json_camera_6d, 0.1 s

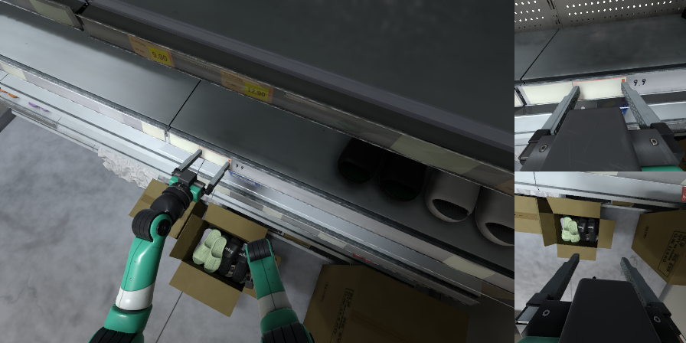R 5 292 814, 0 36 93, 91 38 -15, 80. L -129 -33 667, 39 -61 69, 90 40 -16, 80. Base. Camera 1847, 0 -36 -93
{"right": {"position": [0.005, 0.292, 0.814], "rotation": [0.408, -0.851, 0.330, 0.913, 0.380, -0.148], "gripper": 0.080}, "left": {"position": [-0.129, -0.033, 0.667], "rotation": [0.186, -0.685, -0.704, 0.901, 0.405, -0.155], "gripper": 0.080}, "base": [0.000, 0.000, 0.000]}

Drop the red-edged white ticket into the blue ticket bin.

{"right": {"position": [0.005, 0.292, 0.814], "rotation": [0.408, -0.851, 0.331, 0.913, 0.380, -0.148], "gripper": 0.080}, "left": {"position": [-0.126, -0.038, 0.672], "rotation": [0.187, -0.686, -0.703, 0.901, 0.405, -0.154], "gripper": 0.080}, "base": [0.000, 0.000, 0.000]}
